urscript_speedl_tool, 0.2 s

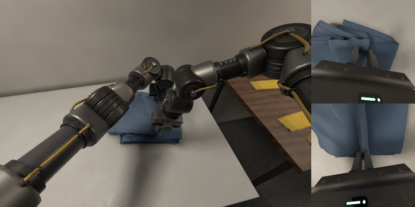R 16 550 346, -28 96 10, 96 28 4, 9. L 12 570 549, -13 94 32, 99 12 5, 26. Base. Head -3 48. Camera 624, 0 74 67, 100 0 0

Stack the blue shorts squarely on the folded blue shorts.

speedl(in_tool([0.000, 0.000, 0.000, 0.00, 0.00, 0.00]), a=5) # right
rq_move(242) # right
speedl(in_tool([-0.002, -0.006, 0.007, 0.00, -0.01, 0.00]), a=5) # left
rq_move(207) # left
set_base([0.000, 0.000, 0.00])
set_head([0.00, 0.00])
